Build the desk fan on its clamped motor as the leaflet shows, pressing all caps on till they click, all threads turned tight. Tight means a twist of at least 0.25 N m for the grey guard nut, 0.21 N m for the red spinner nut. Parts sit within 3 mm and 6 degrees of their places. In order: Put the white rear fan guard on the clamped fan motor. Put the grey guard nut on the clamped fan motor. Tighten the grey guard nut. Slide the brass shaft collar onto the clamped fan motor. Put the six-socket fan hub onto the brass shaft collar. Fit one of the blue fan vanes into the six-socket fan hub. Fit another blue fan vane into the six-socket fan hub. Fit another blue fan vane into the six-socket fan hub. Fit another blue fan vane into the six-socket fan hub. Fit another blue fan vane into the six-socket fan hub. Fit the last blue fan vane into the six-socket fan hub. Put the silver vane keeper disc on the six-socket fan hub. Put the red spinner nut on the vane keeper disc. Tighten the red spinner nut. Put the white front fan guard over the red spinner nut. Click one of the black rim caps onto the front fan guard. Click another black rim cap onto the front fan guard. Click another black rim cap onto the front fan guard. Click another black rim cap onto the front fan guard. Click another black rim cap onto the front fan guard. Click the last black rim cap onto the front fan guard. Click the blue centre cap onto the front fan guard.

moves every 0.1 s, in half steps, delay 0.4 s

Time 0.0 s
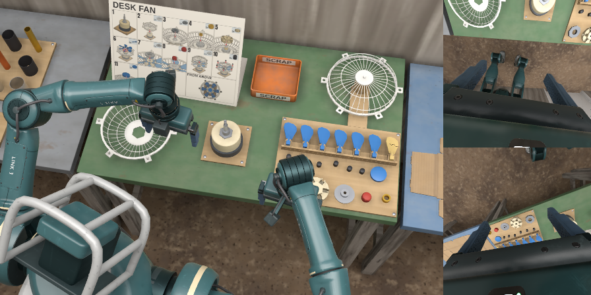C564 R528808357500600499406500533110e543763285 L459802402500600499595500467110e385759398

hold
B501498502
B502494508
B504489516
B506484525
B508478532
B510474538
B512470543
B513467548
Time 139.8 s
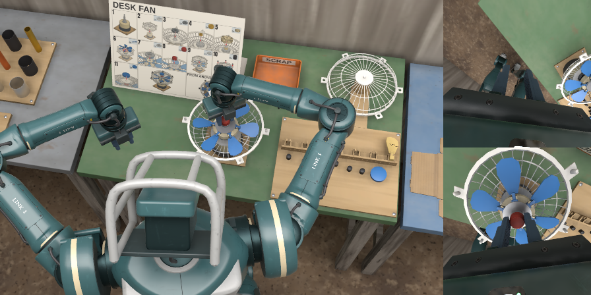C564 R490853440500600501598500519027e558793409 L422836413499600500588501548029e359774372

R501500498498610501500
R501500498499610502500
R501500498499610502500
R502500499499612502500e496492501
R502500499498604501500
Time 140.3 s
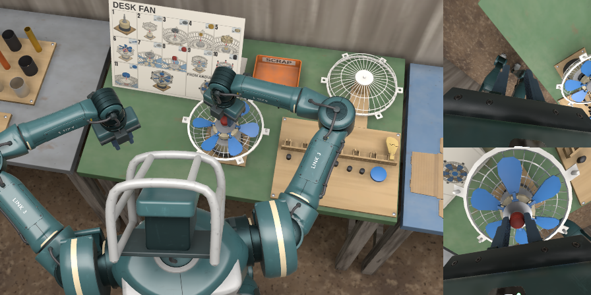C564 R490853440500600501567501426027e558792409 L422836413499600500588501548029e360774372

R502500499498566501500
hold
R502500499500504500500
hold
hold
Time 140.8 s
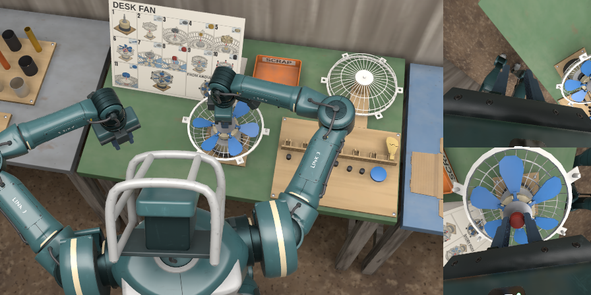C564 R490853440500600501485501401027e558790409 L422836413499600500588501548029e359774372

R502500499500500500511
hold
R500500500
hold
R498500501500492500500
R500500500500456500500
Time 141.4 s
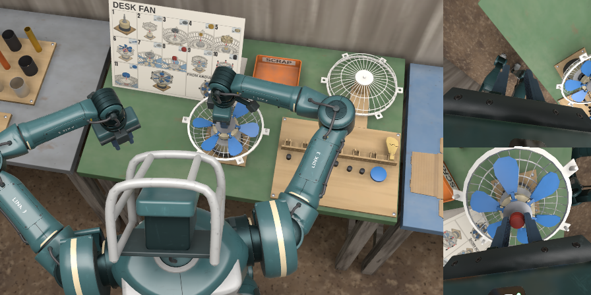C564 R490853440500600501483501402036e558791408 L422836413499600500588501548029e359774372

R500500500499416498500
R500500500501398498500
R498500501502394499500e500502500
R500500500500394500500
R500500500499394498500
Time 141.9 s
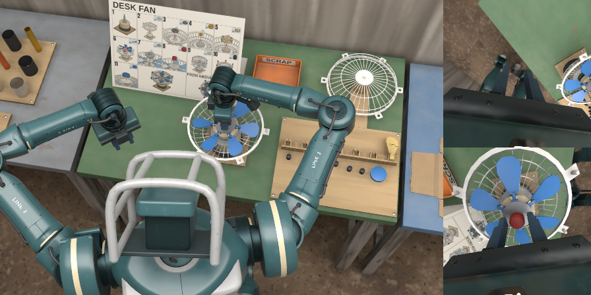C564 R490853440500600501505501400038e558791409 L422836413499600500588501548029e359774372

R500500500501394498500
R500500500501394498500
R500500500500394500500e500500500
R500500500500394500500
R500500500501396498500
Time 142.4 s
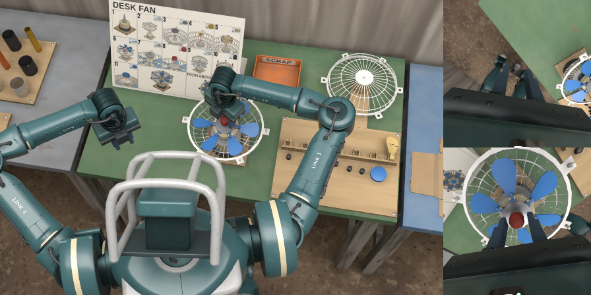C564 R490853440500600501586500449038e558793409 L422836413499600500588501548029e359774372

R500500500501394498500
R500500500499394498500
R500500500500394500500
R500500500500394500500
R500500500499394498500e500500500
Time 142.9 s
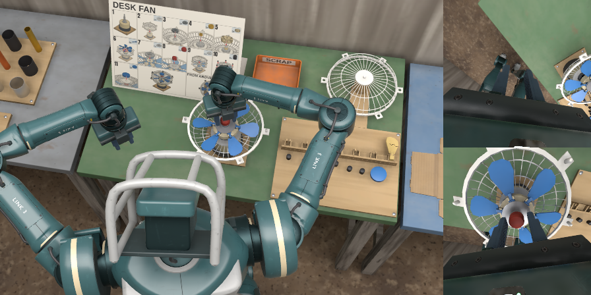C564 R490853440500600502591499542038e558794409 L422836413499600500588501548029e359774372

R500500500501394498500
R500500500502394499500
R500502500500394500500
R500500500499394498500
R500500500501394498500e498498501
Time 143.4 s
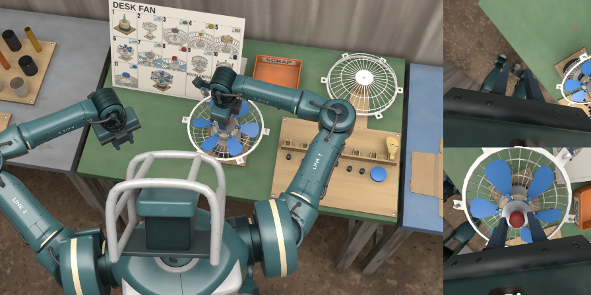C564 R490853440500600501514499599038e558795409 L422836413499600500588501548029e359774372

R500500500501394498500
R500500500499396498500
R500500500499394498500
R500500500500394500500
R500500500500394500500
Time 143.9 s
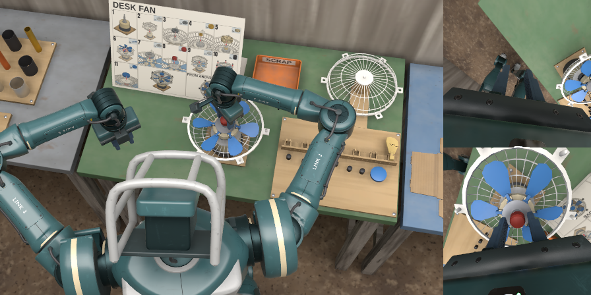C564 R490853440500600501426499567038e559796409 L422836413499600500588501548029e359774372

R500500500499394498500e500498500
R500500500501394498500
R500500500501394498500
R500500500499402498500
R500500500500438500500
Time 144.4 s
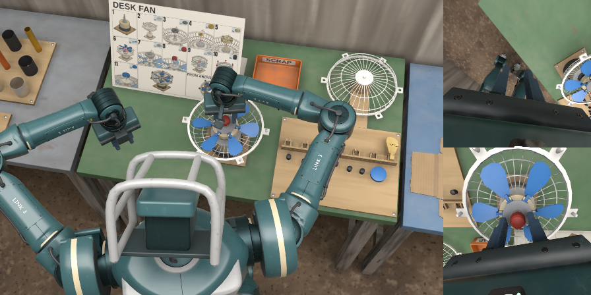C564 R490853440499600501403499475038e559797409 L422836413499600500588501548029e359774372

R500500500500478500500
hold
hold
R500500500500500500462
hold
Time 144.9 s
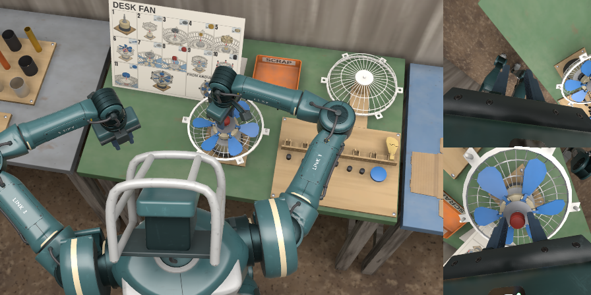C564 R490853440500600501448500415038e559798409 L422836413499600500588501548029e359774372

hold
hold
R500500500500526500500
R500500500500570500500
R500500500500600500500e498494501
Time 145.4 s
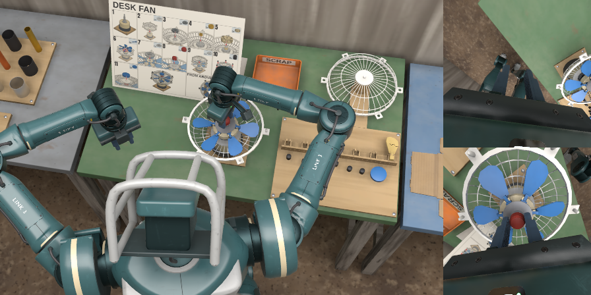C564 R490853440500600500448500415027e559798409 L422836413499600500588501548029e359774372

R500500500501610502500
R500500500501610502500
R501500502499612502500e498496501
R501500502499612502500
R502500501501612502500
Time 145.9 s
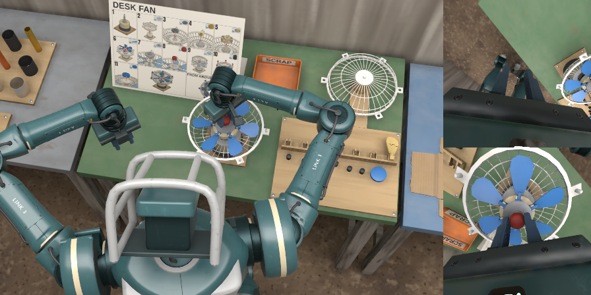C564 R490853440500600500411500453027e558797409 L422836413499600500588501548029e359774372

R502500501501612502500
R502500501501612502500e503490497
R502500501501612502500
R502500501500612500500
R504500501500612500500
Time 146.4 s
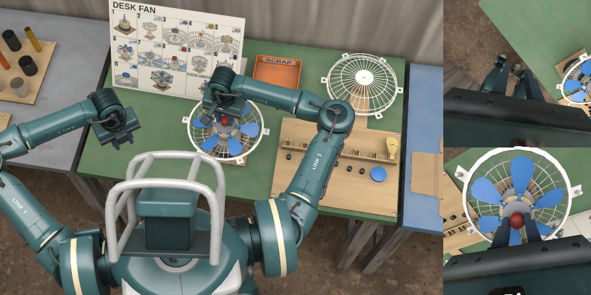C564 R490853440500600500415500552027e558797409 L422836413499600500588501548029e359774372

R504500499501610502500
R504500499501612502500
R504500499498612501500e498492501
R504500499498612501500
R504500499498612501500
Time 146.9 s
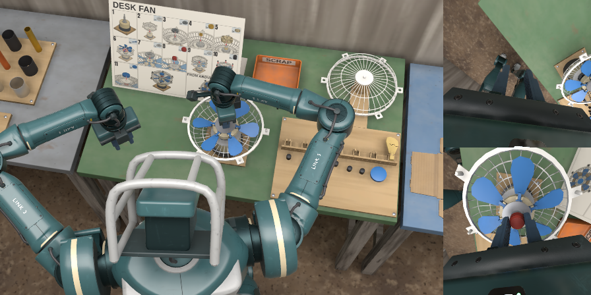C564 R490853440500600501501499600027e558795409 L422836413499600500588501548029e359774372

R503500497498612501500
R503500497498612501500e501488498
R503500497498612501500
R503500497498612501500
R501500498499610502500
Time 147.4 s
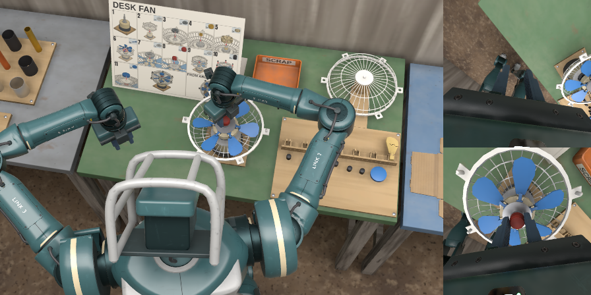C564 R490853441499600501587500550027e558794409 L422836413499600500588501548029e359774372

R501500498499610502500
R501500498499612502500
R501500498499612502500e501490498
R501500498501612502500
R501500498500612500500
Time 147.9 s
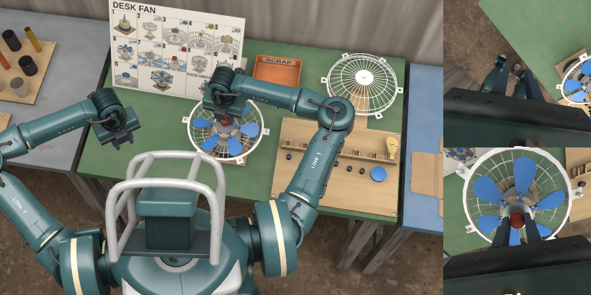C564 R490853440500600501587501451027e558792409 L422836413499600500588501548029e359774372

R499500498498586501500
R499500498500542500500
R500500500500512500500
hold
hold
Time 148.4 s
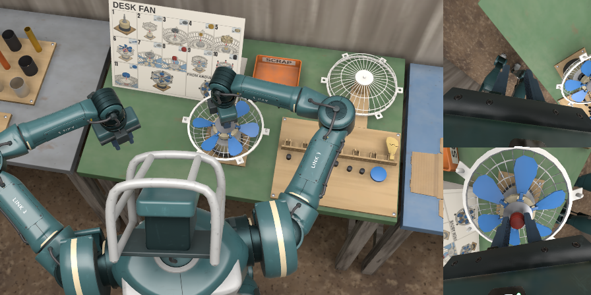C564 R490854440500600501504501400027e558791409 L422836413499600500588501548029e359774372

R500500500500500500511
hold
hold
hold
R500500500500474500500
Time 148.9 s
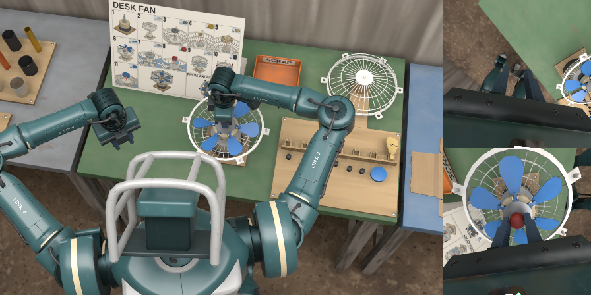C564 R490854440500600501494501400027e558791409 L422836413499600500588501548029e359774372

R500500500500430500500
R500500500499400498500
R500500500499390498500e502500499
R500500500499390498500
R500500500500390500500
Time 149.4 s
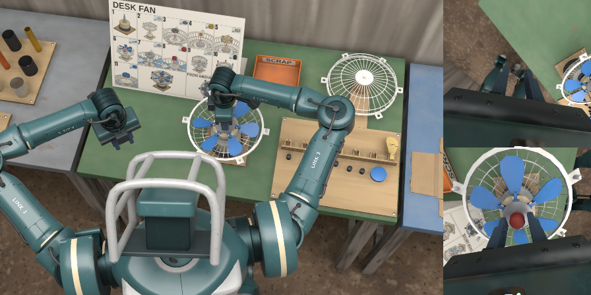C564 R490854440500600501508501400038e558791409 L422836413499600500588501548029e359774372

R499502498500388500500
R500500500499388498500
R500500500501388498500
R500500500499388498500
R500500500499388498500e500500500
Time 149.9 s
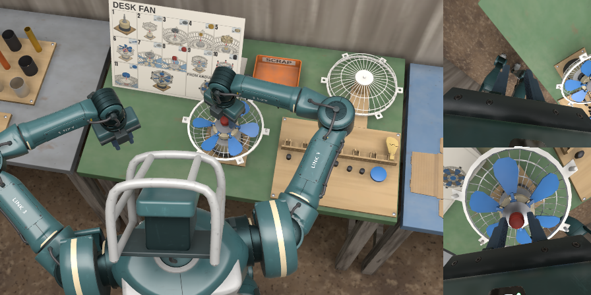C564 R490854440500600500589500454038e558793409 L422836413499600500588501548029e359774372

R500500500500390500500
R500500500500390500500
R500500500499388498500
R500500500499388498500
R500500500499388498500e500500500
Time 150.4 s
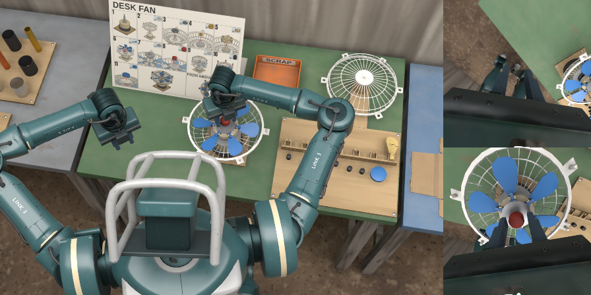C564 R490854440501600501585499553038e558794409 L422836413499600500588501548029e359774372

R500500500500388500500
R500500500500388500500
R500500500499390498500
R500500500501390498500
R498500501500388500500e500500500
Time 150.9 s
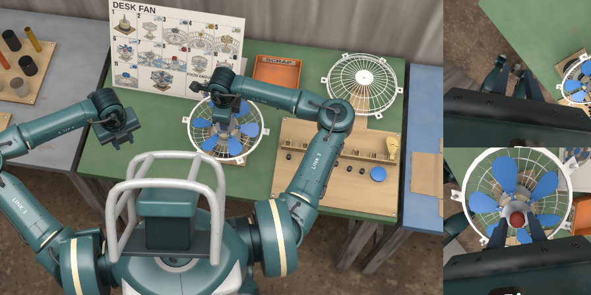C564 R490854440501600501498499600038e558795409 L422836413499600500588501548029e359774372

R500500500500388500500
R500500500499388498500
R500500500499388498500
R500500500499390498500
R500500500499390498500e500498500
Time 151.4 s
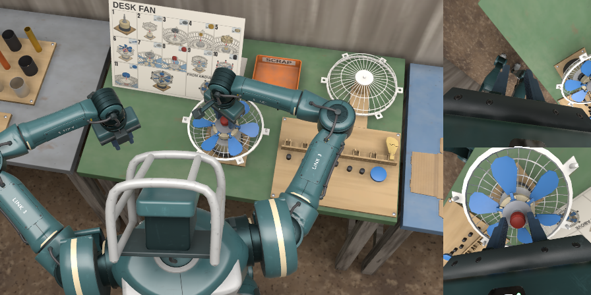C564 R490854440500600501413499549038e559796409 L422836413499600500588501548029e359774372

R500500500499388498500
R500500500500388500500
R500500500500414500500
R500500500502458499500
hold
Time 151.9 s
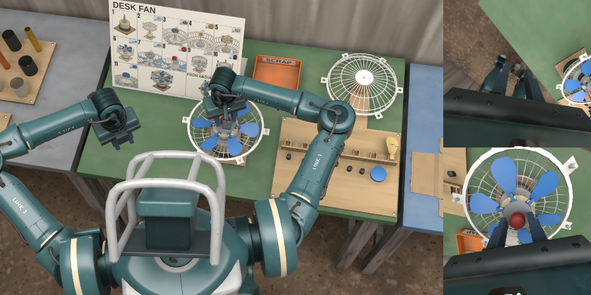C564 R490854440500600501413500450038e558797409 L422836413499600500588501548029e359774372

hold
hold
R500500500500500500462
hold
hold
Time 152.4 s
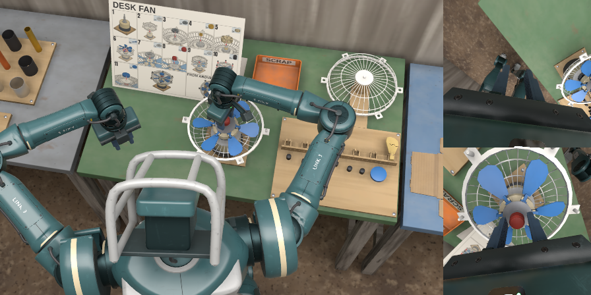C564 R490854440500600501448501415038e559798409 L422836413499600500588501548029e359774372

R500500500
hold
hold
R500500500498524501500
R500500500498568501500
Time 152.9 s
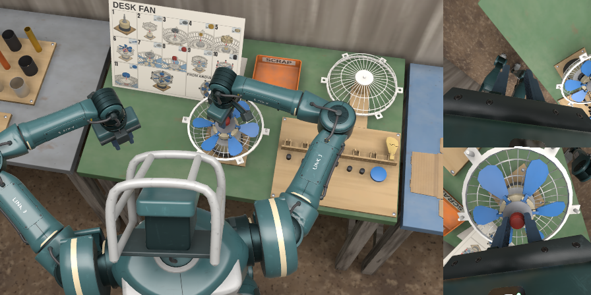C564 R490854440500600501448501415027e559798409 L422836413499600500588501548029e359774372

R500500500499600502500e498494501
R500500500499610502500
R500500500499612502500
R500500500499612502500
R500500500499612504500e505492496
R501500502501612504500
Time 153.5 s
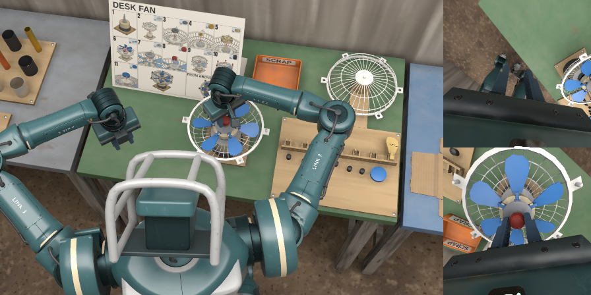C564 R490854440500600501407501462027e558797409 L422836413499600500588501548029e359774372

R502500501501612502500
R502500501501612502500
R502500501501612502500
R502500501501610502500
R502500499501612502500e505490496
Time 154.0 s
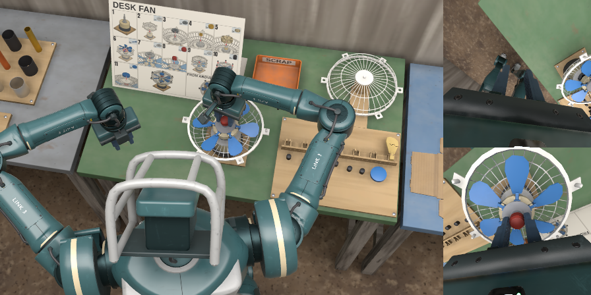C564 R490854440500600501421499561027e558796409 L422836413499600500588501548029e359774372

R502500499501612502500
R504500499501612502500
R504500499501612502500
R504500499499612502500
R504500499499612502500e498494501
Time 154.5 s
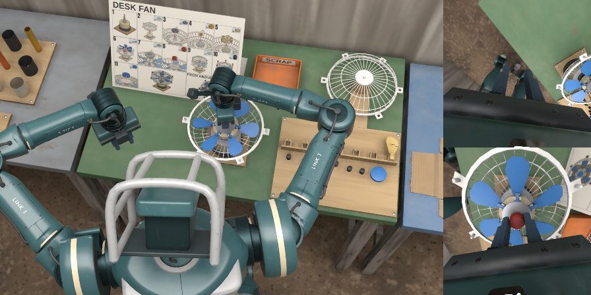C564 R490854440499600501512499599027e558795409 L422836413499600500588501548029e359774372

R504500499498610501500
R503500497498610501500
R503500497499612502500
R501500498499612502500e503492497
R501500498499612502500
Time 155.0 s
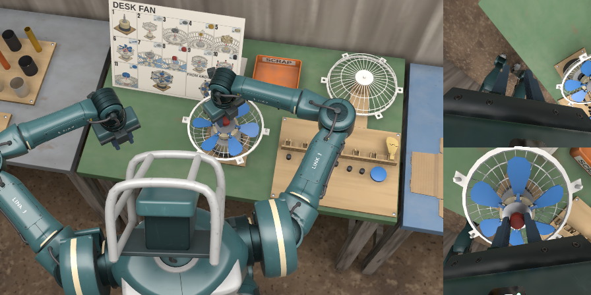C564 R490854440500600502591499541027e558794409 L422836413499600500588500548029e359774372

R501500498499612502500
R501500498499612502500
R501500498499610502500e501488498
R501500498501610502500
R501500498501612502500
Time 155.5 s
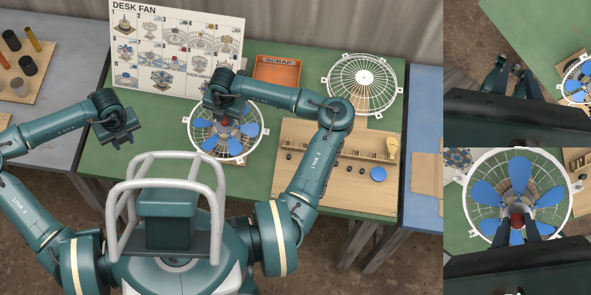C564 R490854440501600501582500442027e558793409 L422836413499600500588501548029e359774372

R499500498501588502500
R500500500501542502500
hold
hold
R500500500500500500511
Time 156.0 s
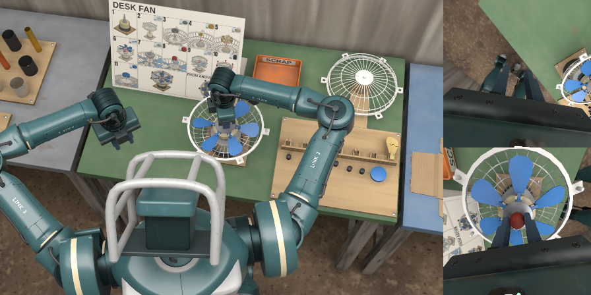C564 R490854440501600501499501400027e558791409 L422836413499600500588501548029e359774372

hold
hold
hold
R500500500501492502500
R500500500500454500500
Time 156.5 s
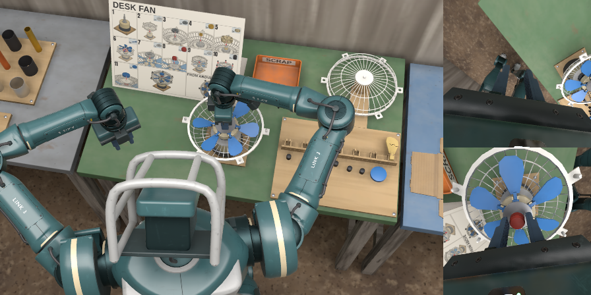C564 R490854440500600501494501400038e558791409 L422836413499600500588501548029e359774372

R500500500499414498500
R500500500499394498500
R500500500500390500500
R500500500500388500500e500500500
R500500500499388498500
